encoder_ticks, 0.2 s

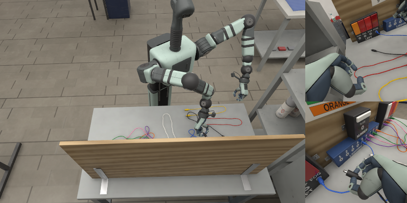R joints 116 -16 46 102 75 1 143, 496 -68 137, 72 11 -68, -17 -93 -33, 3, tips 12 27 91, 15 47 92, 5 38 53, -8 36 46. L joints 157 54 -23 125 -12 -7 -54, 398 285 150, -10 -42 -90, -97 25 -1, 10, tips 14 -23 91, 14 -56 92, 5 -36 63, -8 -34 56. Torso joints 828. Base. Camera 808 -597 1247, -51 29 -81, 53 85 -3
3366,1862,2574,3204,2898,2061,3672,3,12,27,91,15,47,92,5,38,53,-8,36,46,3833,2663,1786,3469,1907,1963,1431,10,14,-23,91,14,-56,92,5,-36,63,-8,-34,56,828,0,0,2048

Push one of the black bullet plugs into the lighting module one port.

3273,1882,2537,3048,2889,1946,3662,0,15,46,80,19,29,80,5,38,53,-8,36,46,3834,2663,1785,3469,1906,1962,1431,10,15,-22,91,14,-56,92,5,-36,63,-8,-34,56,828,0,0,2048
